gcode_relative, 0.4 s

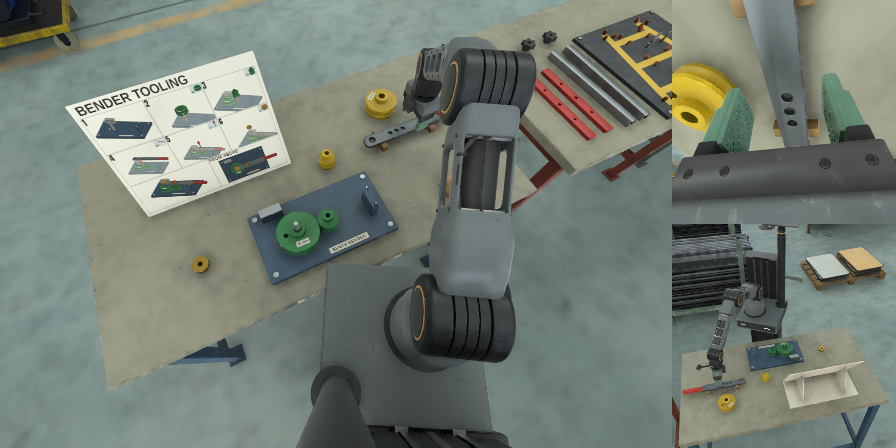R 653 -31 928, 16 -2 -99, -87 -48 -13, 64. Base. Head 3 66. Camera -1 169 1591, 41 2 -91, 5 -100 0

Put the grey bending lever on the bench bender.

G91 G1 X12.0 Y-9.8 Z-20.5 A0.4 B6.5 C-0.2 S64.1
